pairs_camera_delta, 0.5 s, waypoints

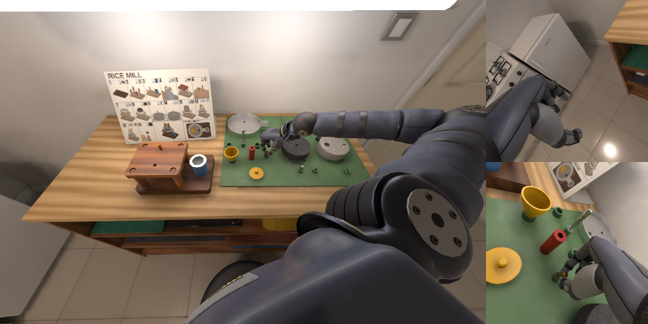R 102 -42 680, 0 62 78, -71 -55 44, 0, tips 15 36 124, 17 56 126, 6 44 69, -10 40 61, -21 40 55. L -555 331 184, 0 62 78, 89 36 -29, 37, tips 15 -11 124, 15 -83 125, 6 -44 74, -10 -40 66, -21 -39 60. Base. Head -34 52. Camera 551, 0 -62 -78

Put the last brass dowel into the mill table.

R: position x=-6 y=-13 z=-25 rotation rx=+0.0 ry=-0.1 rz=-0.2 grip=+1 thumb thumb_x=+2 thumb_y=+11 thumb_z=-3 index index_x=+1 index_y=-12 index_z=-5 middle middle_x=+0 middle_y=+0 middle_z=-5 ring ring_x=+0 ring_y=+0 ring_z=-3 little little_x=+0 little_y=+1 little_z=-3 | L: position x=+0 y=+0 z=+0 grip=+1 thumb thumb_x=+0 thumb_y=+0 thumb_z=+0 index index_x=+0 index_y=+0 index_z=+0 middle middle_x=+0 middle_y=+0 middle_z=-1 ring ring_x=+0 ring_y=+0 ring_z=+0 little little_x=-1 little_y=+0 little_z=-1 | base forward=+0 left=+0 turn_left=+0.0
